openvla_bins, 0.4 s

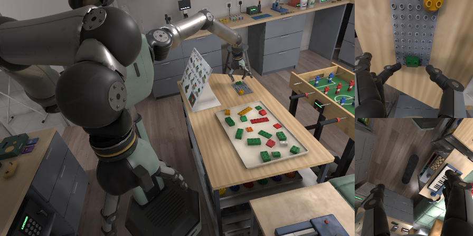R -58 156 391, 17 78 60, 71 -52 47, 126, tips 0 -75 145, 23 74 147, 0 74 147, -23 74 147. L 431 -281 1535, 19 77 61, -97 22 1, 53, tips 0 36 144, 23 -90 138, 0 -35 146, -23 -91 138. Base. Camera 1631, -17 -78 -60

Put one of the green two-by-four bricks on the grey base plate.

128 128 128 128 128 128 255 128 128 128 128 128 128 128 128 128 128 128 128 111 169 63 141 190 176 162 128 135 129 128 123 125 128 121 129 128 123 125 128 128 128
